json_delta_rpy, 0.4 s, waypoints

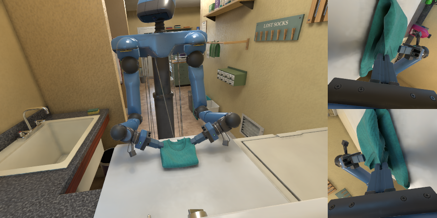R 477 -83 994, 3 88 -47, -21 -46 -86, 3. L 483 87 995, -2 -88 -47, 19 -46 87, 2. Base. Camera 1113 -103 1478, -91 7 -40, 11 99 -7

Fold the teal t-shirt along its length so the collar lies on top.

{"right": {"position": {"x": -1.4, "y": -1.1, "z": 0.7}, "rotation": {"roll": 0.2, "pitch": 0.1, "yaw": 0.6}, "grip": 0.02}, "left": {"position": {"x": -3.8, "y": -1.3, "z": 0.7}, "rotation": {"roll": 0.0, "pitch": 0.0, "yaw": 0.3}, "grip": 0.00}, "base": {"forward": -0.2, "left": 0.0, "turn_left": 0.0}}
